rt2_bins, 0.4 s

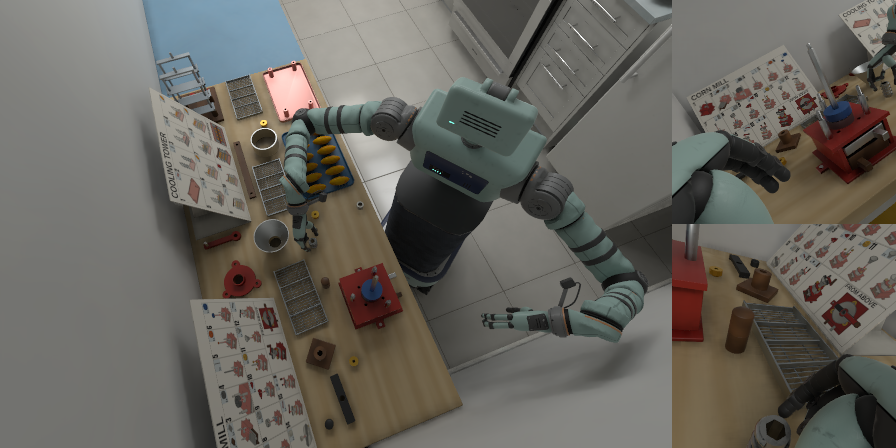R 498 -267 37, -8 41 -91, 98 18 0, 28, tips 12 11 105, 12 68 105, 5 36 62. L 437 270 182, -5 -41 -91, -75 62 -24, 63, tips 12 -2 105, 18 -77 106, 3 -77 105. Base. Camera 743 22 1047, -31 -24 -92, -55 83 -3

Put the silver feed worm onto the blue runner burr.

0 128 128 128 128 128 128 191 128 133 128 128 124 128 128 128 128 128 128 128 128 128 128 55 128 128 128 128 128 128 128 128 128 128 128 128
